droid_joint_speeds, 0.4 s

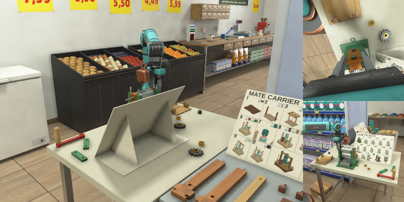R joints 22 -1 96 0 84 48, 612 -218 999, 0 0 -100, 93 36 0, 45. Base. Camera 1889 -863 1401, -85 42 -31, 44 90 0

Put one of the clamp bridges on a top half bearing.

[0.00, 0.00, -0.02, 0.00, 0.02, 0.00, 0.47, 0.000, 0.000, 0.000]
